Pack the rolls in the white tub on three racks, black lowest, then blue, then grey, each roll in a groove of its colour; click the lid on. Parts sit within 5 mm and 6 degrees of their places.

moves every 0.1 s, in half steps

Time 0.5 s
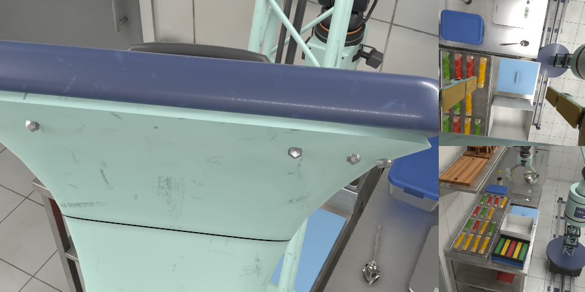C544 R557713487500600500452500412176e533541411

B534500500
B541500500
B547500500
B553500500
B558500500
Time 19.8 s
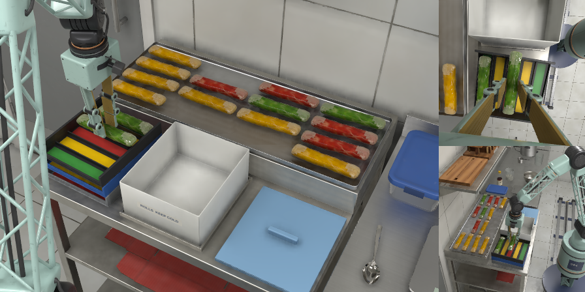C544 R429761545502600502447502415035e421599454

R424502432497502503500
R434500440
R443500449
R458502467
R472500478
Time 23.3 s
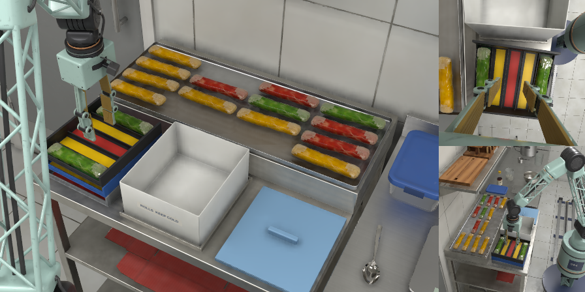C544 R424765549500600500445500416066e420602462

R500534500
R500544500
R499540497
R500532500
R500520500
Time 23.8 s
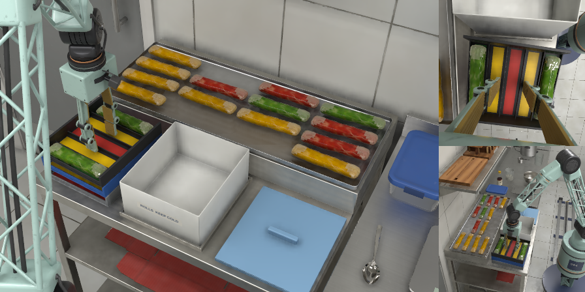C544 R424776549500600499445500416066e420605468

R500508500
hold
hold
R500500500500500500477
hold
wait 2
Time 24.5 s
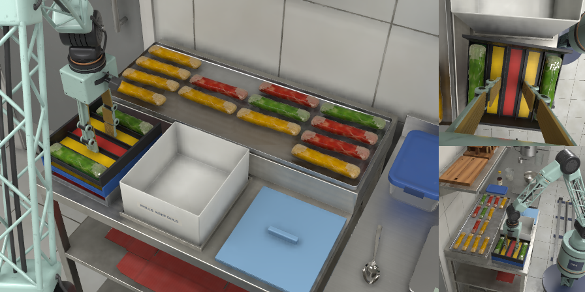C544 R424776549500600500445500416056e420606469

hold
hold
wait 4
R500484500
R500466500
R500448500
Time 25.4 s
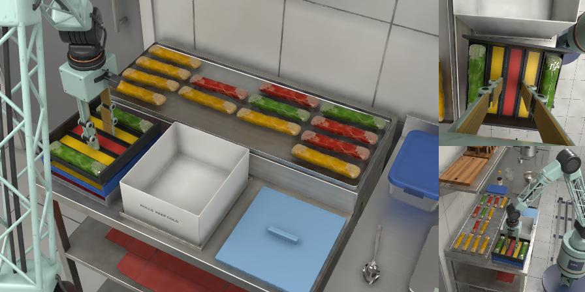C544 R424773549500600500445500416051e420605467

R503444499
R521444488
R544454477502498501500
R570472462
R588492452500496500500
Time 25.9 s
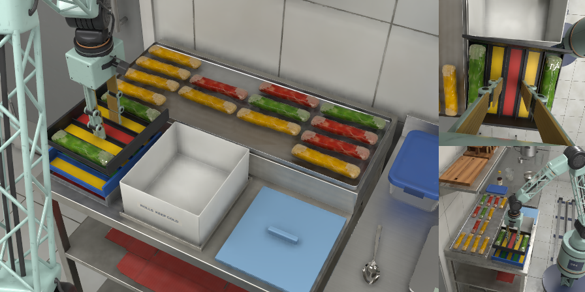C544 R432761545499600501446501416051e424600455

R599500445
R601500446497498497500
R598498447497498495500
R598498447497496495500
R599498445
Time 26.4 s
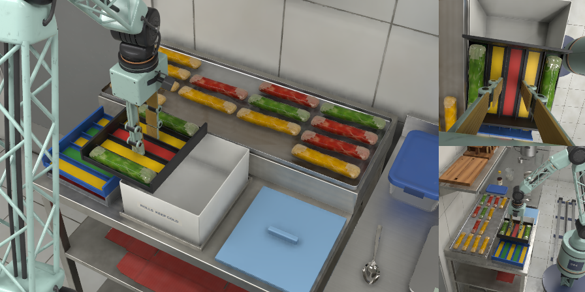C544 R459762530498600501450500413051e434597446

R598500449497498495500
R586500453497496495500
R573498459
R553498469
R536498481
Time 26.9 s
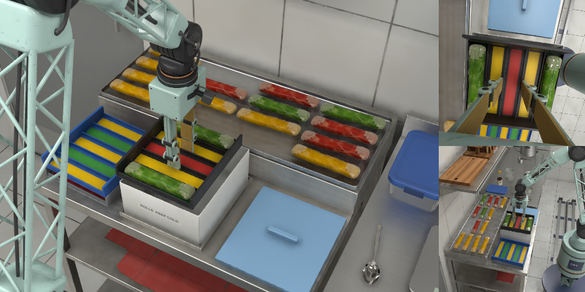C544 R479762519498600502452501412051e441597441

R518498491
hold
hold
R497498501498498499500
hold
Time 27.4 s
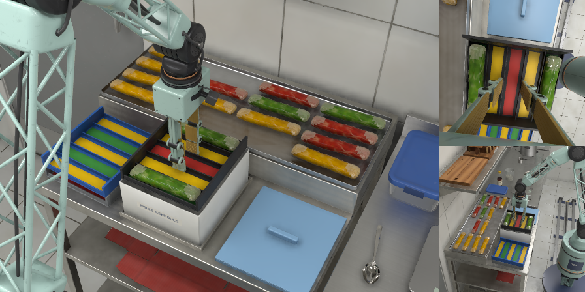C544 R483762517500600500452500412051e441597441

R500504500
R500512500
R500522500
R500530500
R500544500
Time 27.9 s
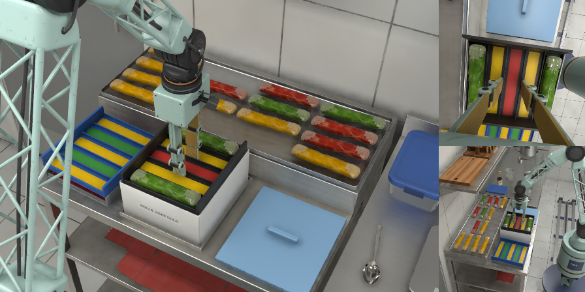C544 R483767517500600500452500412051e443598445

R500562500
R500574500
R500578500
R499570497
R500556500
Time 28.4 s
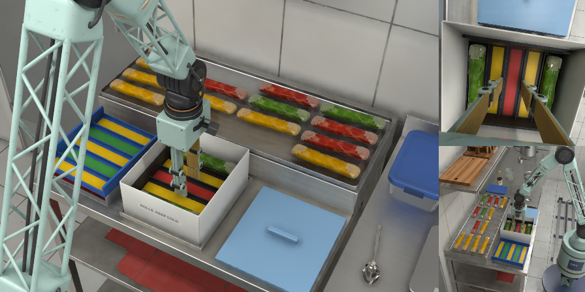C544 R483787517500600500452500412051e451605459

R500538500
R498526499
R498514499
hold
R500500500500500500511
